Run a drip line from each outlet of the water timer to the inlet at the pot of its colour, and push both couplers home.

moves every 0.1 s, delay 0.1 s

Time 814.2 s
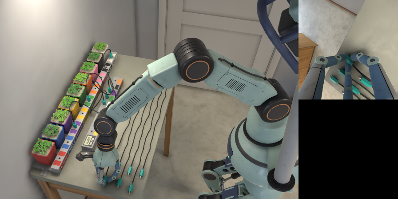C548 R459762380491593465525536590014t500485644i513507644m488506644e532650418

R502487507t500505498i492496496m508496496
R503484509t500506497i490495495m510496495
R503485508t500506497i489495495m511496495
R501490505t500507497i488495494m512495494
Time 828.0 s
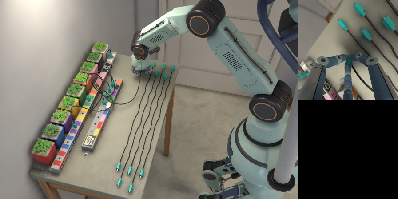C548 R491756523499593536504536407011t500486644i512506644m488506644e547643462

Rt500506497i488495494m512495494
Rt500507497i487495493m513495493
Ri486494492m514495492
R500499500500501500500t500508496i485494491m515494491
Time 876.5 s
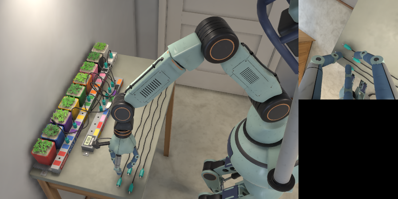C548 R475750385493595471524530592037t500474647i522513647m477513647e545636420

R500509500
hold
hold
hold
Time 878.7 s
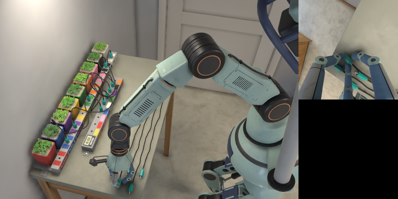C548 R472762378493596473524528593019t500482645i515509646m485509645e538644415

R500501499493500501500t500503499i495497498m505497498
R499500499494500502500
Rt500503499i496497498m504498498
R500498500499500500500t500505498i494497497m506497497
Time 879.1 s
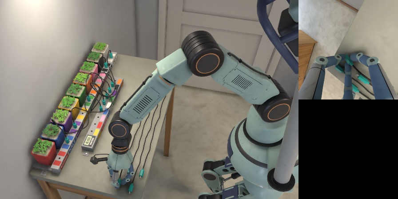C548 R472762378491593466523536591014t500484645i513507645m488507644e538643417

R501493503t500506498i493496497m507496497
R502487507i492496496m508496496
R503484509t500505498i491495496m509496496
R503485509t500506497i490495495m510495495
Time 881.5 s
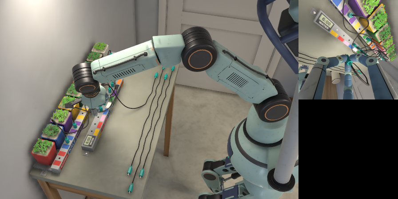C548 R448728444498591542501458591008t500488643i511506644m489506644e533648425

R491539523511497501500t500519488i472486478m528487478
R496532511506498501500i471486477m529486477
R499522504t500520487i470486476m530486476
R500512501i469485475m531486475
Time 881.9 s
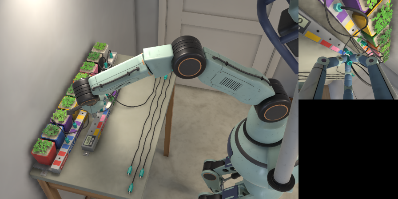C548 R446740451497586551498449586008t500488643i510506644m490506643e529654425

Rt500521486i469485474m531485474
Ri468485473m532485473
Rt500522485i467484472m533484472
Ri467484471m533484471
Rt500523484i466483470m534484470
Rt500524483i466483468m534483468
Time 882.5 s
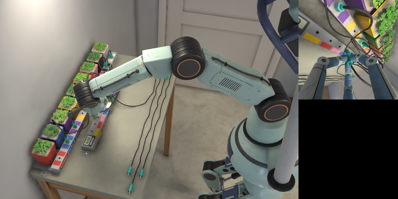C548 R446742451496586551498449586007t500489643i510506643m490506643e529655425

hold
R500502500t500525482i464483466m536483466
R500510500496499499500
R500518501493498498500i464482465m536482465
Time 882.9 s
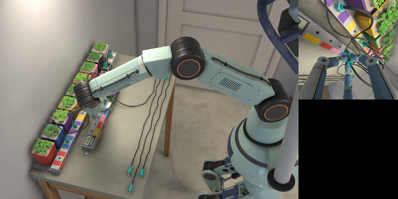C548 R446744451496587550497450587007t500489643i510506643m490506643e528655425

R500521501493498498500
R500520500494498499500
R500517500
R500513500
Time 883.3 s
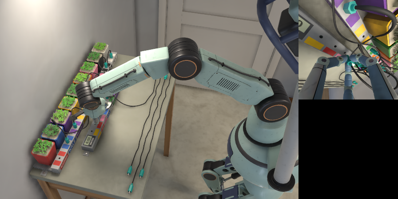C548 R446752451497591542494458590007t500489643i510506643m490506643e527658427

R500513500
R500517500
R500521500
R500523501t500525482i466479466m534479466
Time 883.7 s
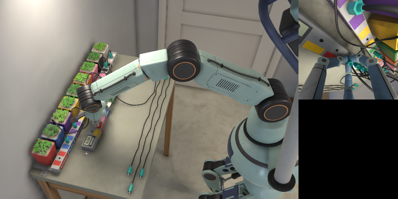C548 R446756450496590542495457590007t500492641i509508643m490508643e525660427

R501520501
Rt500520486
R500510502
R500504502
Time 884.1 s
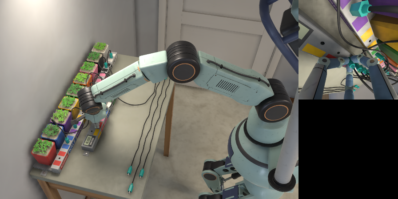C548 R446757450496590543495457590006t500494639i510510643m491510643e525660427

R500501501
R500499501
hold
Rt500522484
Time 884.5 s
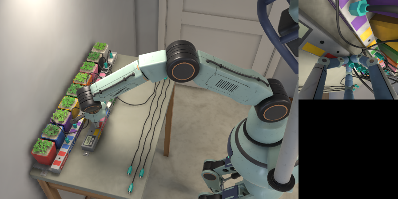C548 R446756450497591542494458591006t500493640i510508644m490508644e526660427

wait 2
Rt500512493i480487486m520487486
Rt500499500i499500500m501500500
R500499500t500498500i501501500m499501500
R500498500t500497500i503502500m497502500
R500497500t500492502i507503500m493503500
R500496500t500486504i509504501m490504501
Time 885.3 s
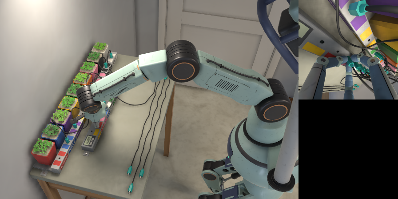C548 R446756450497591542494458590012t500490641i512510645m488510645e526660427

R501491499t500488505i508502502m492502502
R500485498t500491504
R500480499
R501477500
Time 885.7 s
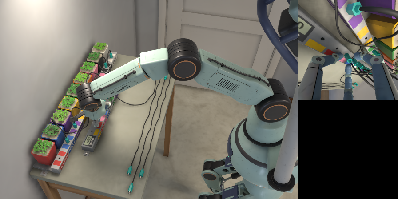C548 R446751450497591542494458590034t500475646i521513646m479513646e527657427

R503472503496497499500m499500500
R506467507492493499500
R511467513490487498500
R515469518488480497500
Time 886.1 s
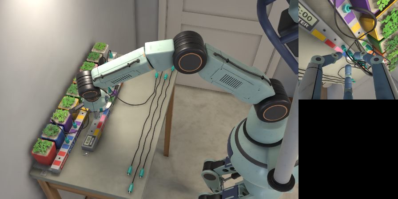C548 R448738452495594535487465593035t500474646i522513646m478513646e534647431

R517473521489477497500
R520477524490476496500
R521483525492475495500
R520487525493475495500
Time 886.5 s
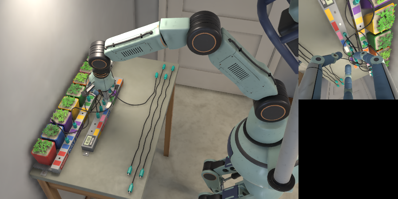C548 R456727461490598517454480587035t500474646i522513646m478513646e544637439

R520489525494475495500
R521491525494474494500
R520493525495474494500
R520495525496474494500
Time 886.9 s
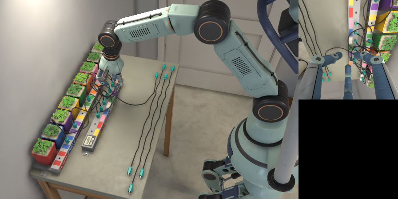C548 R465722471494600505424492564035t500474646i522512646m478513646e549635445

R520497524497475494500
R520498524498474494500
R519499524498474494500
R519500523499474494500
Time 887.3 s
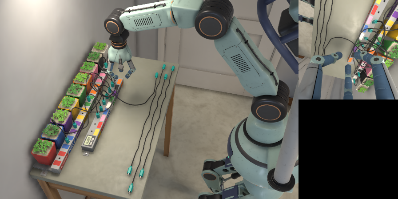C548 R472721480500600500407500535035t500474646i522513646m478513646e550635449

R519502523499474494500
R520503523500474494500
R520504524501474494500
R519504523501474495500
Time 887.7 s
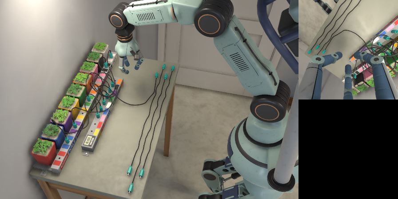C548 R482722492509600500401509492035t500474646i522513646m478513646e551636453

R519506523501474495500
R520507523502474495500
R520510522502474495500
R520511522503474496500
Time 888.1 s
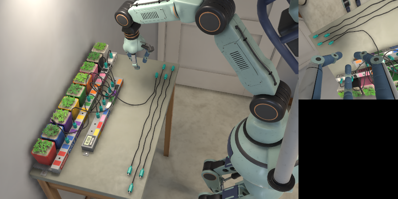C548 R491725502515599507412517455035t500474646i522513646m478513646e553635456

R519515522503474496500
R520518522503474496500
R518522520504475497500
R517526519504474498500
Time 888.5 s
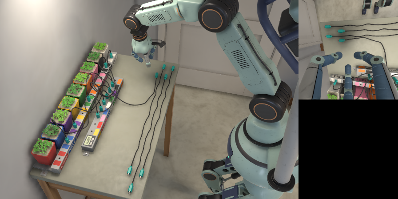C548 R498730511516597516433523429035t500474646i522513646m478513646e554634457

R515530515504475498500
R513534512504476498500
R508532508503481499500
R505528504502486499500
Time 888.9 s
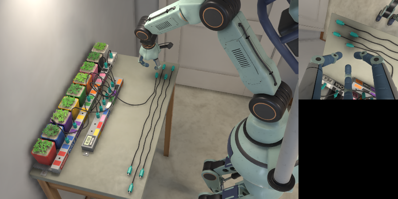C548 R505745519510596528468529410035t500474646i522513646m478513646e555635459

R502520502501493500500
R501513501
R500507500
hold
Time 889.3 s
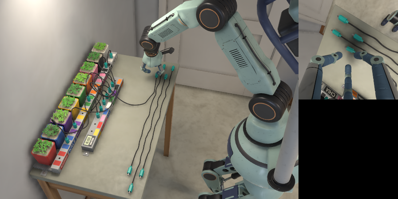C548 R506753520508595530476531408035t500474646i522513646m478513646e553637460

hold
hold
hold
R503507502499496500500t500504500i496498500m504498500
R507514503499493500500
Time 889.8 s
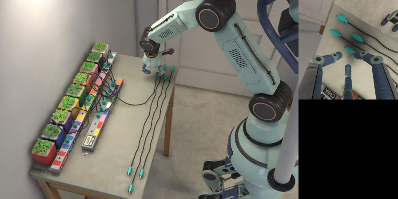C548 R506754520508595530477531408035t500474646i522512646m478513646e553637461

R507516502499494500500t500504500i496498500m504498500
R504514501498496501500t500504500i497498500m504498500
R502512500t500501500i499499500m501499500
R501510501t500502500i498499500m502499500
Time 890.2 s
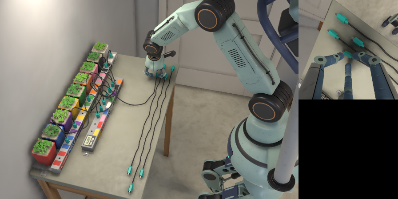C548 R508759520505596528484529406026t500479646i518510646m482510646e553638463

R500506502t500501500
R501503503
R501503504499500500500
R501503505498500500500
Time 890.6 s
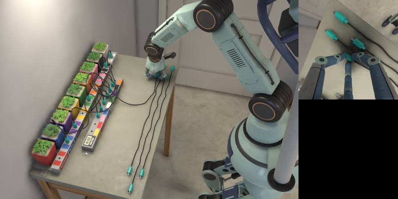C548 R509762521504596528484528405022t500482646i516509646m484509646e552639464

R501503504498500500500
R500502502498500500500m501500500
R500502501
hold
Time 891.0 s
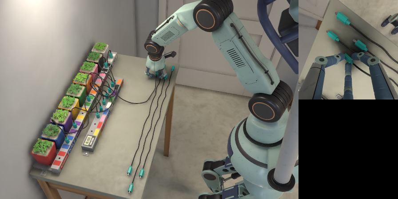C548 R509762522504597526484526405022t500481646i516509647m484509646e552640465

hold
R501502501503500499500t500498501i496498500m504497500
R501502501506500499500
R500501501507500499500i496498500m504498500
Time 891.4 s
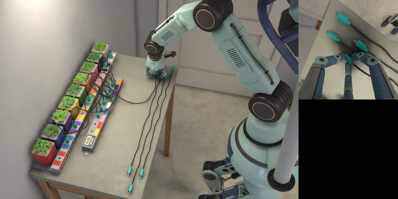C548 R509762523505596527484528405020t500481646i515509646m485509646e552640465

R500501502507500499500t500501500i500499500m501500500
Rt500515493i483490489m517491489
R500499500t500528484i469482474m531482474
R499493497t500534476i461478460m538478460
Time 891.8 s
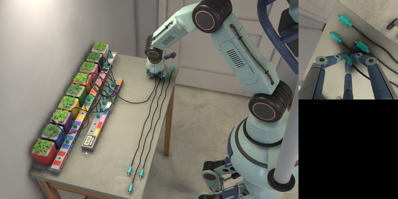C548 R509762524506593536485536408011t500484645i511506645m490505645e551640463

R499487493t500531478i463480462
R499484491t500529479m537480462
R499485491i464480463
R499490494m537481462
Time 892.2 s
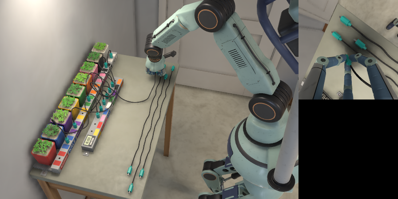C548 R509757521506593536485536408007t500486644i509505644m490504644e553637461

hold
hold
hold
R496489500498504500500
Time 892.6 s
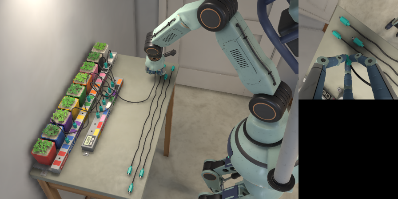C548 R508755520506593536485536408007t500487644i509505644m491504644e554635459

R491478500496508501500
R485467500494514502500
R480462499491520503500
R476462498489523504500
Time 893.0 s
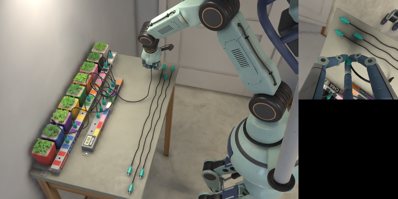C548 R502742519509596526465527410007t500487644i509505644m491504644e555634459

R473465498489524505500t500528480i463481463m538481462
R470469498490525506500
R469474497490524507500
R468478497491524509500
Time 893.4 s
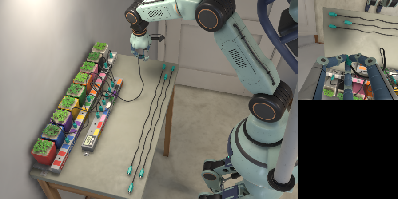C548 R490728517506600507433510426007t500487644i509505644m491505644e552639463

R467483497492524509500
R466487497493525510500
R464490497494524511500
R463494496495524511500
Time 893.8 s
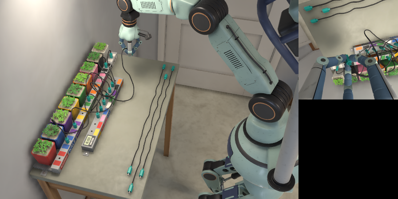C548 R475722515492600496411492455007t500487644i509505644m491505644e548644466

R462498495496524512500i463481463m538482462
R461503495497525512500
R460507494498524512500
R460516494499524513500
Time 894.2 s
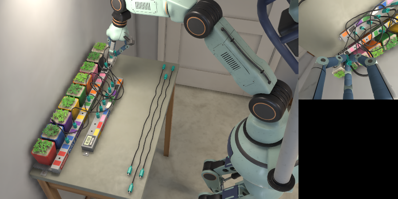C548 R457723513475597497404475490007t500487644i509505644m491505644e544649466

R462523495501524513500
R470532495502521511500t500527481i463481462m539482461
R479536496502518510500
R489531498501511506500
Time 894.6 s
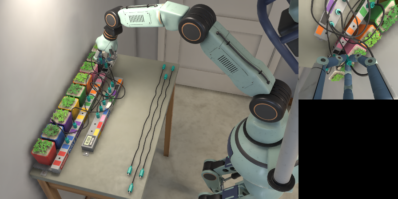C548 R443735512461591509411460520007t500487644i509505644m491505644e540652463

R496522499
R499513500
R500505500
hold
